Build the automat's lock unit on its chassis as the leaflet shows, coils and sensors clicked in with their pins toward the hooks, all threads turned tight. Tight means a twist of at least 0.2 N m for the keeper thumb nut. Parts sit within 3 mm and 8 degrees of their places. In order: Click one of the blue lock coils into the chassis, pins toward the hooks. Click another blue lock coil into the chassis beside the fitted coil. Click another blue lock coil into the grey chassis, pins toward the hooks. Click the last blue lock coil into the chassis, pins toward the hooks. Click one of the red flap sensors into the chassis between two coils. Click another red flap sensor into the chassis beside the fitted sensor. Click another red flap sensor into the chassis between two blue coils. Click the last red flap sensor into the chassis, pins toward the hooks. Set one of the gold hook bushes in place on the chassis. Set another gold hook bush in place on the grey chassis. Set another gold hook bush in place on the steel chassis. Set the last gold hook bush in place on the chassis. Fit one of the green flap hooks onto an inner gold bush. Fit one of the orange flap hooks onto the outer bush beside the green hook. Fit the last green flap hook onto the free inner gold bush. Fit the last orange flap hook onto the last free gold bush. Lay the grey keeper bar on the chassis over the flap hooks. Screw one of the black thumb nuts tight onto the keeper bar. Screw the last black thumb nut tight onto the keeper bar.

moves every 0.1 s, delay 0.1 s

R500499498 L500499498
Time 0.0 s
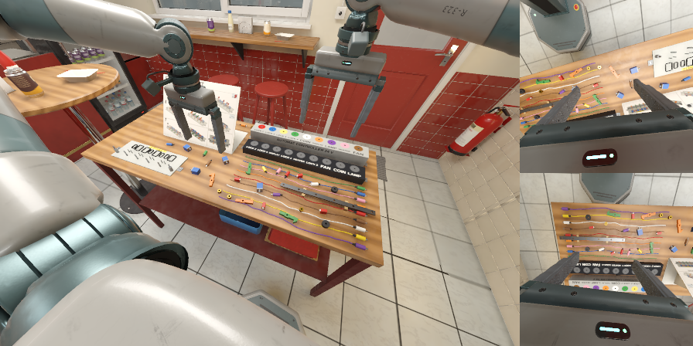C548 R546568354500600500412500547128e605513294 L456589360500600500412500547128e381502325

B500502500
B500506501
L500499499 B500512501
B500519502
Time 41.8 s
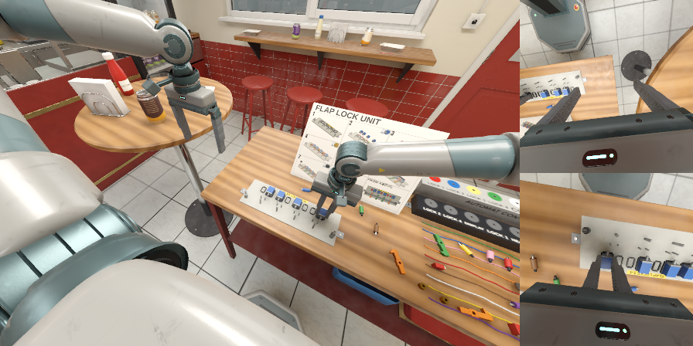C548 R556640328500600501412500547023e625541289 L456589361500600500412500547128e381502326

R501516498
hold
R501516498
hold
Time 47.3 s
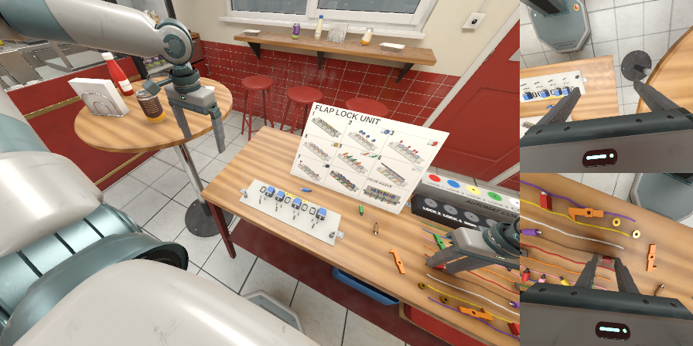C548 R632641286500600500405500530040e663543213 L455589361500600500412500547128e380502326

hold
R500500500500500500460
hold
hold
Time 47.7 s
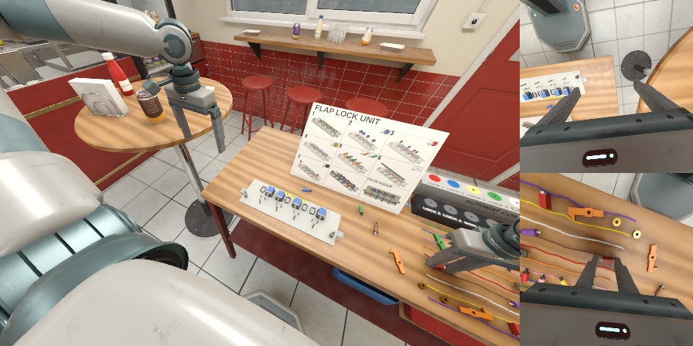C548 R633641286500600500405500530025e664543213 L455589361500600500412500547128e380502326

R499499499
hold
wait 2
R500489499
R498478500500501500500
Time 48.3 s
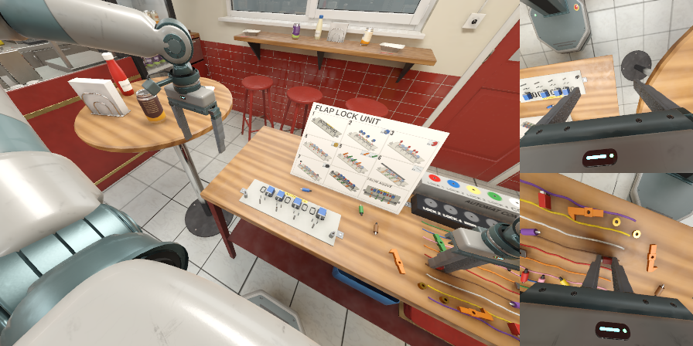C548 R632641286500600500405500530025e663543213 L455589361500600500412500547128e380502326

R488465506500507500500e498482506
R474459513500515500500e496477520
R455466523500526500500e493477542
R440478532500535500500e489482562
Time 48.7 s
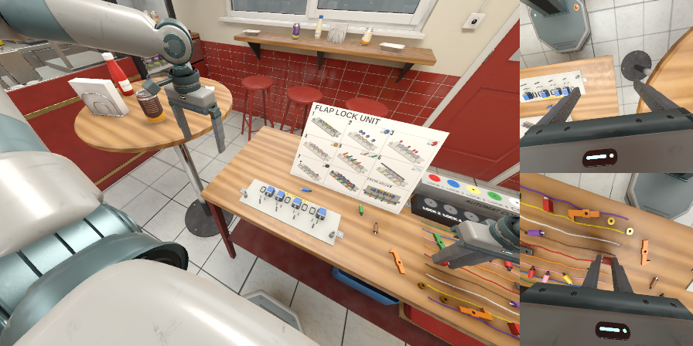C548 R628631289500600500408500539025e662537217 L455588361500600500412500547128e380502326

R430490538500542500500e484484576
R425496540500544501500
R424498540500546501500
R423498539501546501500
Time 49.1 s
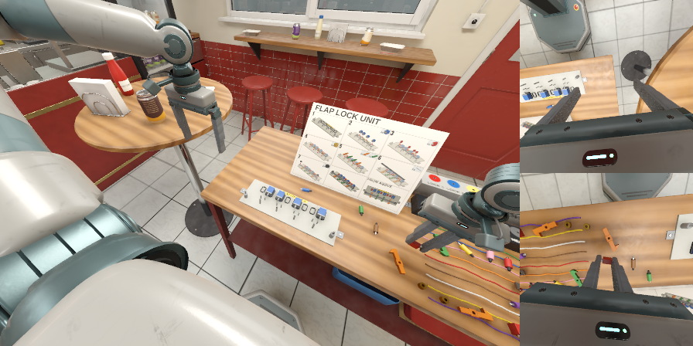C548 R604627301501600500438501578025e656532241 L455589361500600500412500547128e380502326

R424499539501546501500e462495580
R424499539501546501500e456494578
R424499540501546501500
R424500540501546501500
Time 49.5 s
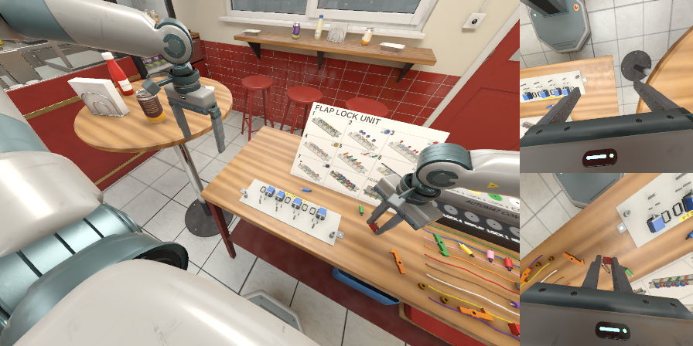C548 R583627312501600500477501597025e643530266 L455588361500600500412500547128e380502326

R424501540501546501500
R427504538501544501500e443504561
R437512533501538500500
R450520525501530500500
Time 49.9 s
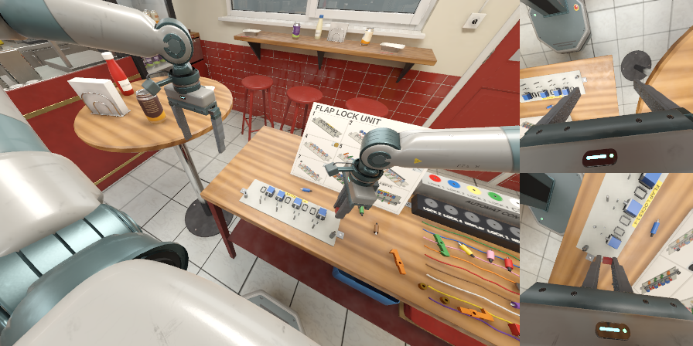C548 R557628326500600499531500595025e625531286 L456589361500600500412500547128e381502325

R469523515501519500500
R485521507501510501500
R495515502
R500510499
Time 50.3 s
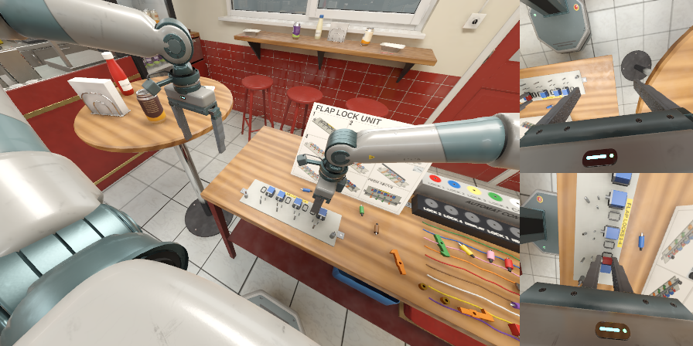C548 R549635330500600500546500589025e619536293 L456589360500600500412500547128e381502325

R500505499
R500502499
hold
hold
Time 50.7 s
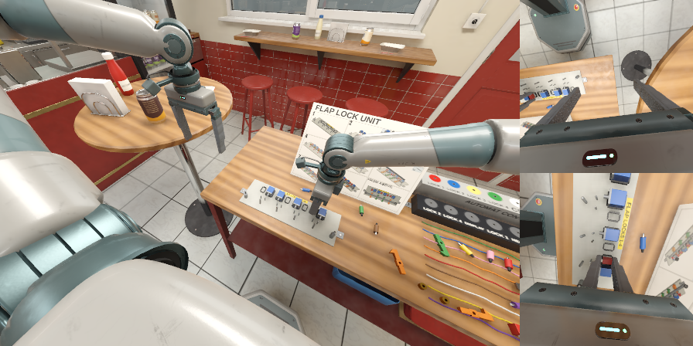C548 R549637330500600500546500589025e618537293 L456589361500600500412500547128e381502325

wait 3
R501499498
hold
hold
R501500498
R501501498500501499500
R501503498
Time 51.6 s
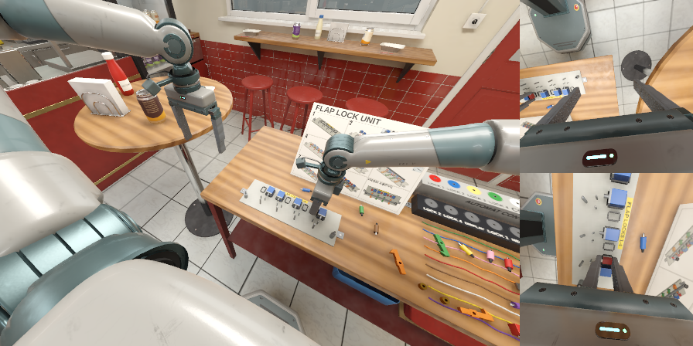C548 R549637330500600500547500588025e618537293 L456589361500600500412500547128e381502325

R501504498
R501506499500500500500
R500506499
R500509499
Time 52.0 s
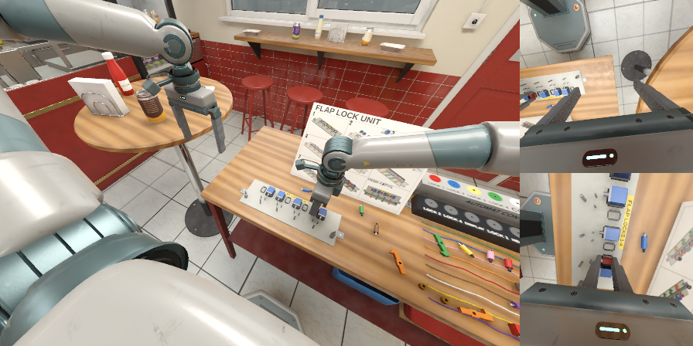C548 R549639330500600500547500588025e618539293 L456589361500600500412500547128e381502325

R500511499
R500513499
R501516499
R501517499
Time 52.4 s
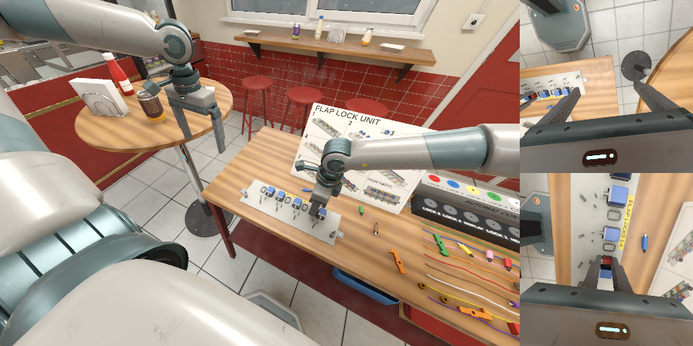C548 R549640331501600500547499588025e618540295 L456589361500600500412500547128e381502327

hold
hold
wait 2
R501507498500500500500
R501501498500500500510
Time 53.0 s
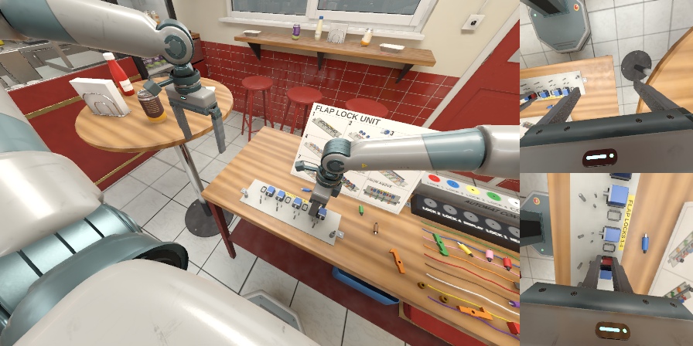C548 R549640331501600500547500588025e618540295 L456589361500600500412500547128e381502327

R501499498500500500508
hold
hold
hold
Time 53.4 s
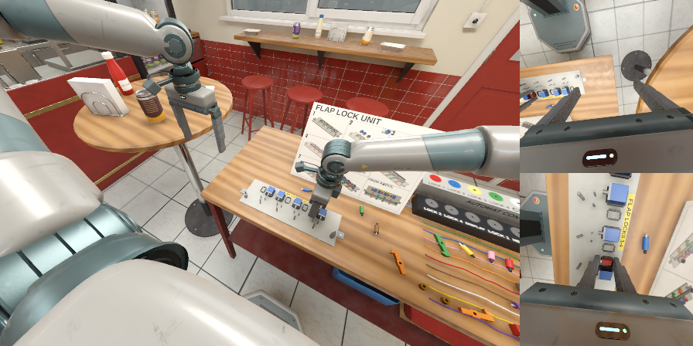C548 R549640330501600500547500588033e618540293 L456589361500600500412500547128e380502325

hold
hold
hold
hold
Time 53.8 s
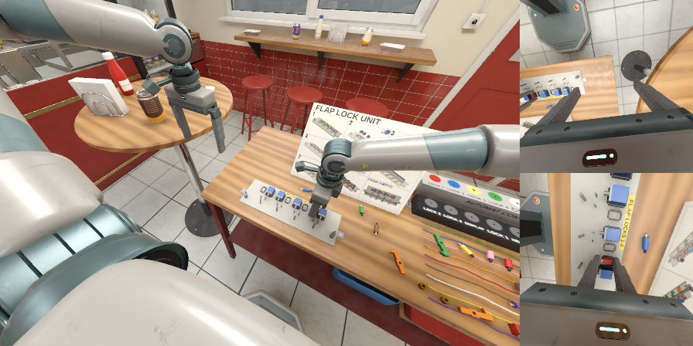C548 R549640330501600500547500588033e618539293 L456589361500600500412500547128e381502326

R500489499500500500507e500492499
R503479497501501500500e502485496
R517469489501505500500e516478484
R535468478500509500500e531476470
